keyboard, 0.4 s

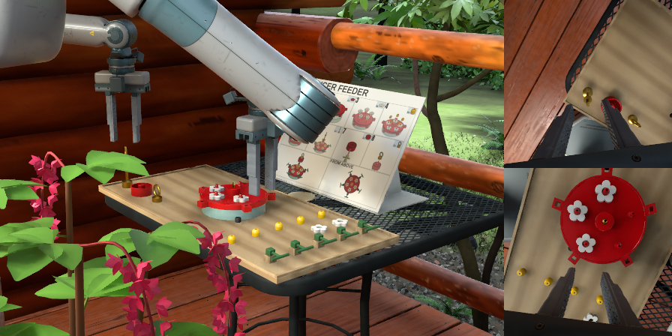R 25 471 1529, 0 100 0, 63 0 77, 46. L -322 416 1781, 0 100 0, 98 0 -20, 49. Camera 1292, 0 27 96, 100 0 0

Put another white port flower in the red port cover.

R> d82 f20 s44 e8 z4
